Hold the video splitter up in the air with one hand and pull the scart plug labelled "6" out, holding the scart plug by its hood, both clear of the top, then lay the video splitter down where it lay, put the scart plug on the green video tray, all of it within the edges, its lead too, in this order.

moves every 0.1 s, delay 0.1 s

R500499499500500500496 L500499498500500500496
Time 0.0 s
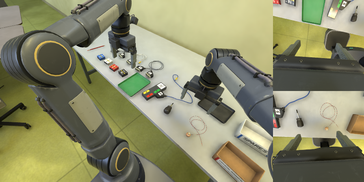C549 R560619327500600500574500433110e550544251 L481593370500600500574500433110e451539298

R499500500502500501500 L504504499501501499500
R497502503505501503487 L509512500502502499488
R495504506508502506500 L517522501503503498500
R493506511512503509476 L524532503503504496479
R490508515516503511500 L528538504504505495500
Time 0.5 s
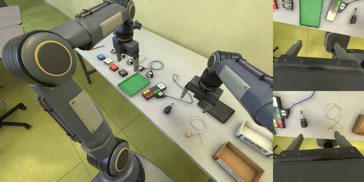C549 R558621330494599508573510432090e551543250 L487600371502600502572500431093e451539299

R488509518520504514487 L529541504505506495492
R487509519522504515500 L529540503505506495500
R488508519523505515486 L530541503505506495495
R488507519522505515500 L529540503505506495500
R488507519522504515491 L528540503504505495497
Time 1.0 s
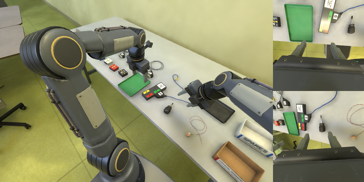C549 R552626341473585545560552439057e561542244 L502623374512599509564500423076e454540305

R489507518521504514500 L527542504504505495500
R492505514518504512497 L523541503504505496500
R494503510513503509500 L518535502504504496500
R497501506509502507500 L513526501
R497500503506501504500 L507515500501501498500
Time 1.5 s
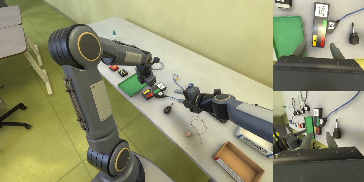C549 R547629349461560570542579456045e582549244 L514644375520597514557500418073e460543316

L503505499501501499500
R499498499
hold
hold
hold
hold
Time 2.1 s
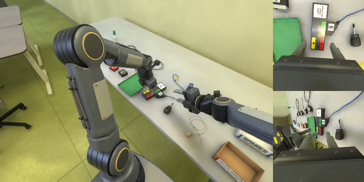C549 R547629350460556573540582459045e589553244 L516647376521597515557500418073e462544318

R500499498
L500498498
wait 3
L500508500
L500517500
L500524500
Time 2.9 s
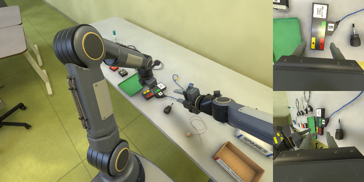C549 R547629349460556573540582459045e589553244 L516647375522596515557500418073e462545318

L500525500
L500523500
L500517500
L500509499
hold
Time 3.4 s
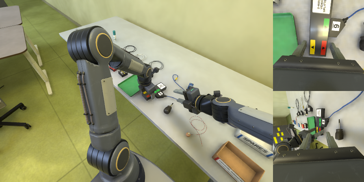C549 R547629349460556573540582459045e589553244 L516660376521597515557500418073e466548325

hold
L500498498500500500466
L500499499
L500499499
hold
hold
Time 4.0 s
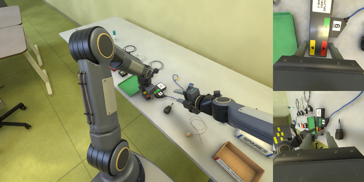C549 R547629349460556573540582459045e589553244 L516661376521597515557500418059e466548326

hold
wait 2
R497501502502500502500 L500488498
R495503506505501504500 L501477496498499498500
R493506511508502506500 L504470493496497495500
R491506515511502507500 L505468490494495492500
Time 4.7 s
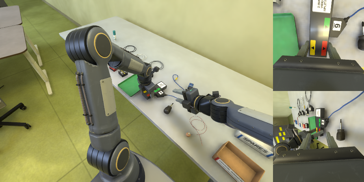C549 R546630351459553575538584461045e595558245 L516656375522597514557498418055e465547323

R491504517512502508500e554589516 L506471488491494490500
R492502517513503509500e541596516 L507475486490493489500
R494502514511503507500e524578512 L506481488491494490500
R495501510508502505500e511556509 L504486490493496493500
R497500504504501503500e504529504 L502492494497498496500
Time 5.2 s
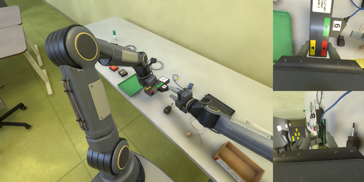C549 R541633360457531585524594478045e618599253 L519642369537593502564476427055e458544316

Re501510501 L501496498499499498500
R499499499
L500499499
hold
hold
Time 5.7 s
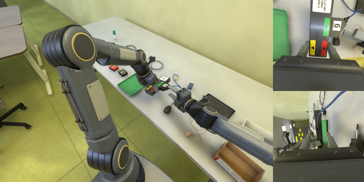C549 R541633361457527586522596481045e619606254 L520640368540592499564471429055e457544315

hold
R497502505
R493504512
R491505516
R492504515
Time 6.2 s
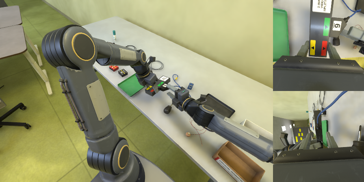C549 R539634365457527586522596481045e617607257 L520640368540592500564471429055e457544315

R493503513
R494503511
R496501506
hold
R499499498
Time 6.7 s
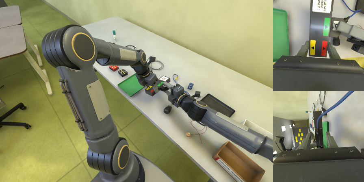C549 R536636371457527586522596481045e613608263 L520640368540592499564471429055e457544315

R500499498500500500460
R500499498500500500460
R500499499500500500460
hold
R500499499500500500464
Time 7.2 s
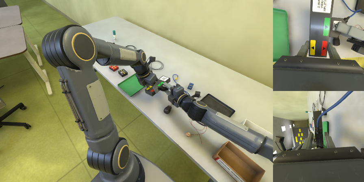C549 R536636371457527586522596481028e613608263 L520640368540592499564471429055e457544315

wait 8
R500498498
hold
hold
hold
R501497498501500500500
R502497496501501500500
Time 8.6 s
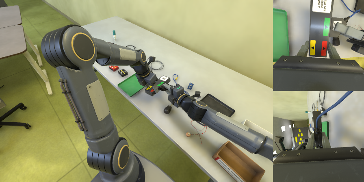C549 R536636371457527586522596481019e613608263 L520640368541591499564471429055e457544315

R504496493501502500500
R506495491501502500500
R508495490500502499500
R510494488500503499500
R513493486501504499500
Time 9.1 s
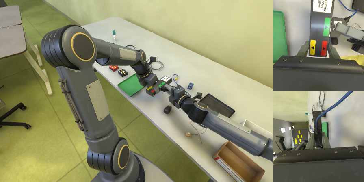C549 R538635368461528588523595480019e614608261 L521640367542591498561470427055e457544315

R515492484501505499500
R514493483500504499500
R514494483e509495484
R512495486500501499500e509497485
R509496490
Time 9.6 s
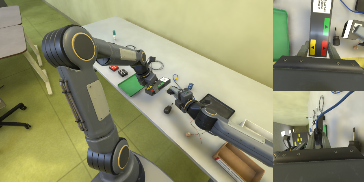C549 R545632360467528590523595479019e619606253 L520641368540592500564471429055e457544315

R505497494
hold
hold
hold
hold
L498503502503501502500
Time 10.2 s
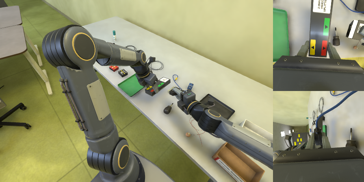C549 R547631359467528590524595479019e621605250 L520641368540592499564471429055e457544316

L497508505505503504500
L495514508507505507500
L493518511509506510500
L493521512510506510500
L494523511510506509500
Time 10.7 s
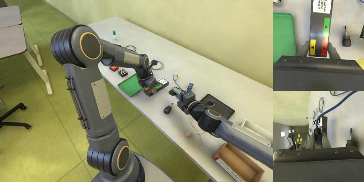C549 R547631359467528590524595479019e621605250 L517648373529595508561488421055e460545319

L496524507507504507500
L498523503504502504500
L499517501
L500511499501501500518
L499505498
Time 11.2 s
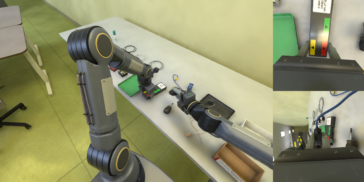C549 R547631359467528590524595479019e620605250 L516660376522596515557500418055e466548325

hold
hold
hold
hold
hold
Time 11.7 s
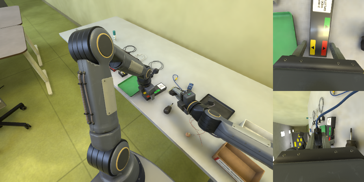C549 R547631359467528590524595479019e621605250 L516661376522596515557500418073e466548326

hold
R499500499501503500500 L499489499
R500501499501508500500 L499478499500499500500
R500502498502512500500 L501465497499497500500
R500503498503516500500 L504457495497494501500
R500503498504517500500 L510458493493487501500
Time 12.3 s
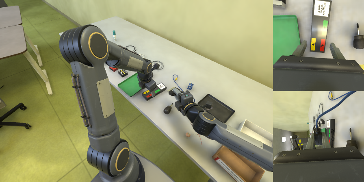C549 R547633358479526594521595478019e620611253 L516650375521597514559499419073e464546321

R500503498503517500500 L516463490490480502500
R500502499502514500500e487515519 L520464489489476502500
R500501498502509500500 L520465489488475502500
L521464488488475502500
L522465488488474502500
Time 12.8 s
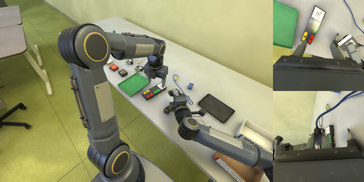C549 R547634358502522598516596478019e614620263 L525629370514599503586489450073e465543316

L521474488488474502500
L522485487487474501500
L522498487488475501500
L523506487488476502500
L520510488489478502500
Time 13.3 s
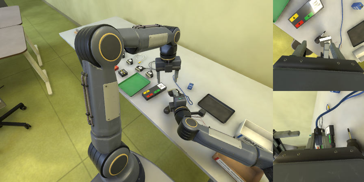C549 R547634358502522598516596478019e614620263 L537621364513598487599487498073e473544318

L517509490491481501500
L512506493494487500500
L508503495497491500500
L504501497
L501500498499499500500
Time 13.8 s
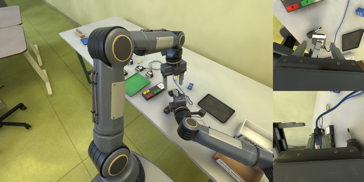C549 R547634358502522598516596478019e614620263 L544625360516596478596490525073e479546322

hold
hold
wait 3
R500500499
hold
hold
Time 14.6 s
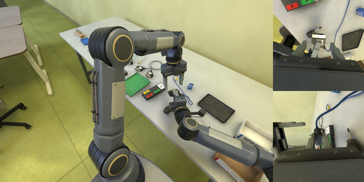C549 R547634358502522598516596478019e614620263 L544625360516596477596490526073e480546322

R499499499
hold
L500503498
L501511496
L502517495
L503518495
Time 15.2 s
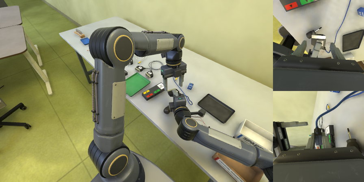C549 R547634358502522598516596478019e614621263 L544628359516596477596490526073e480546322

L503516495
R500499499 L502515495
L501510496501499500500
hold
L500499499
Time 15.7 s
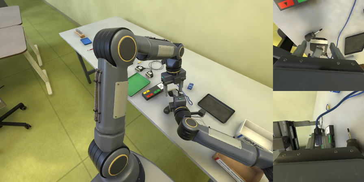C549 R547634358502522598516596478019e613621263 L546636357516596478596490527073e482548323

hold
L500500499500501500460
L500500499500500500460
L500499499500500500460
hold
L500499499500500500466
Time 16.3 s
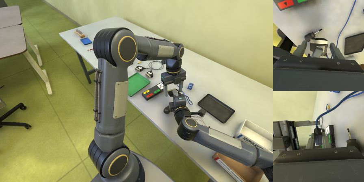C549 R547634358502522598516596478019e614621263 L546636358516596478596490526066e482548324

hold
hold
L499499499
R500499499500501500500
hold
hold
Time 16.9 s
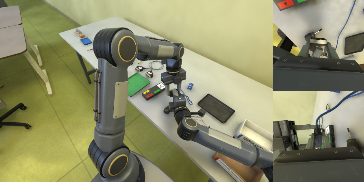C549 R546634358502522598516596478019e613620263 L546636358516596478596490526050e482548324

hold
hold
R501499499500501500523
hold
hold
R500499499
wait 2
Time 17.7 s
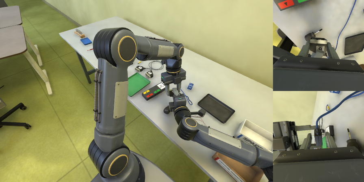C549 R547634358503522597515596478042e613620263 L546636358516596478596491527050e482548324

R499498493
R499496484
R499494473500498501500
R498492464499494503500
R497491462498489505500e523497466
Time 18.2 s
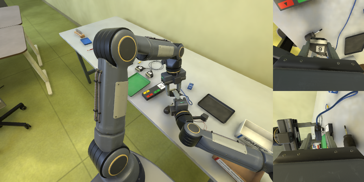C549 R546632350501523597515596478042e615619260 L546636358516596478596490526050e482548323

R494493466496482509500
R493494469494477512500
R492493468494475512500 L500499499
R492493468495476512500
R493493472496479511500
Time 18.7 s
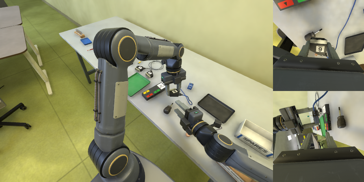C549 R543629332462527588506596473042e627613236 L546636358516596478596491526050e482548324

R495494479496483509500
R497495485497488506500
R499497491499493504500
R499498496
hold
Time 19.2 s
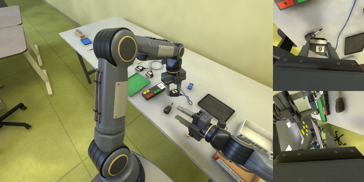C549 R541627324440525576500595469042e628596222 L546636358516596478596491526050e482548324

hold
hold
R499498500 L499498499
R499493500e500493501 L499493499e499495503
R499487499e500487500 L500486499e499488503
R499481499e500481500 L500481500e500482502
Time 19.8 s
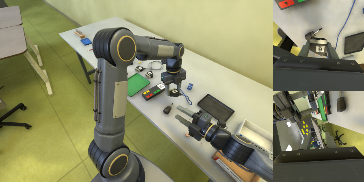C549 R541626324440525576501595469042e627597222 L546636358515596478596491526050e481549324

R500476499e499476499 L499476499e500480500
R500474499e498472499 L499473499e500479499
R499477499e499476500 L500477499e501480500
R499477499e499477500 L500477500e501480501
R500480499e500481500 L499480499e501481501
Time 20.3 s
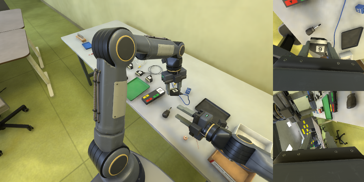C549 R541625324440525576501595469042e627595222 L546634358516596478596490526050e481549324

R500480499e500480500 L499479499e501480501
R499480499e500480501 L499480499e501480501
R499479499e500480501 L500479499e501480501
R499478499e500479501 L499479499e501480501
R499478499e500479501 L499478499e501479501
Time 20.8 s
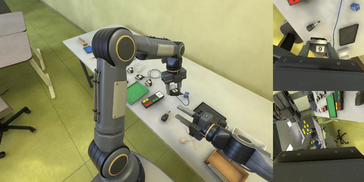C549 R541625324440525576501595469042e627595222 L546634358516596478596491526050e481549324

R499478499e500478501 L499478499e501479501
R499479499e500480501 L500478499e501480501
R500481499e501482501 L500480499e502481501
R500485499e502487502 L499484500e502481502
R499491499e502494502 L499492499e502488503
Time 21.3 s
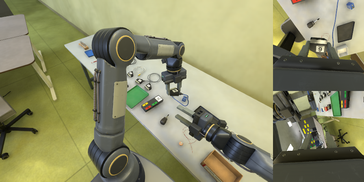C549 R541626324440525576501595469042e627595222 L546635358516596478596491526050e481549324

R499497500e501498501
Re500499500
hold
hold
hold
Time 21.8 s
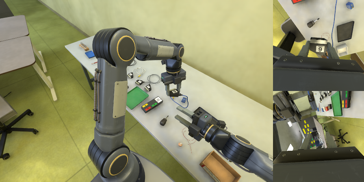C549 R541627324440525576501595469042e627596222 L546636358516596478596491526050e481548324

hold
hold
hold
hold
L500493505503500499500
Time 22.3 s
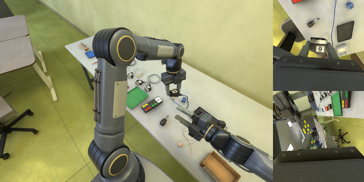C549 R541627324440525576501595469042e627596222 L546636358516596478596491526050e481548324

L500485513506500498500
L500473524511499497500
L500462535516500495500
L501453544520502494500
L503448550523505493500
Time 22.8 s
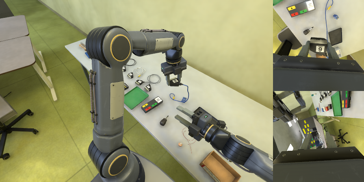C549 R541627324440525576501595469042e627596222 L546623370522598496595480523050e478546321

L506445553525512494500
L508443553527518497500
L510441550529520500500
L511437545530522501500
L511436531530522504500
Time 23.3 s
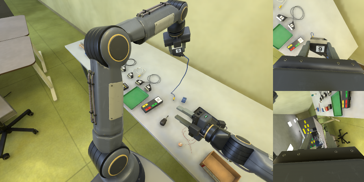C549 R541627324440525576501595469042e627596222 L551593398533588534594471484050e477545320

L511436518529521507500
R499499498 L509442505524519511500
L506450500519518514500
L502463498515519517500
L499477498511520519500
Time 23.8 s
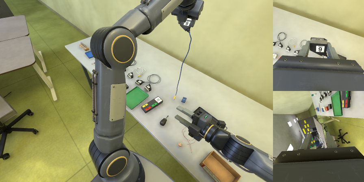C549 R541627324440525576501595469042e627596222 L556562405536574556581504442050e481545319

L494489498507521519500
L489497498505522520500
L483501498504523520500
L478503497502523520500
L472505496501524521500
